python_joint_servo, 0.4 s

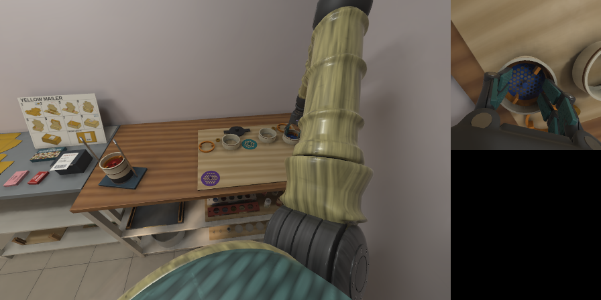R joints 146 44 -53 89 9 -37 7, 398 -922 53, 1 1 -100, 98 21 1, 64. Torso joints 673. Base. Head -44 43. Camera 110 -78 677, 53 -50 -69, -69 -72 -1
arm.servo_j([2.552, 0.770, -0.919, 1.557, 0.154, -0.652, 0.122])
arm.gripper.move(0.064)
torso.move(0.673)
base.move(0.000, 0.000, 0.000)
head.move(-0.767, 0.751)

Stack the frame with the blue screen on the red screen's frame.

arm.servo_j([2.523, 0.798, -0.895, 1.542, 0.153, -0.636, 0.122])
arm.gripper.move(0.065)
